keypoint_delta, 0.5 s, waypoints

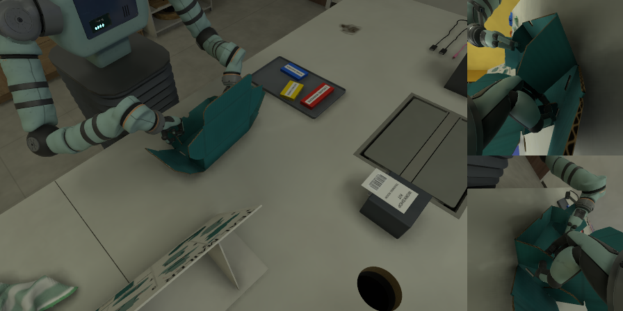R -193 670 583, 9 99 -8, 66 0 76, 0, tips 14 31 90, 16 42 91, 6 38 53. L -15 696 690, 43 83 -37, 66 -1 75, 0, tips 15 -30 91, 16 -42 92, 6 -38 50. Base. Camera 1470, -2 79 61, 100 3 0

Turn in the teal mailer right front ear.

R522520485508499492508499492t502515490i503486488m500500500 L503505498497502502497501502t504483489i503513489m499501503 B500500500
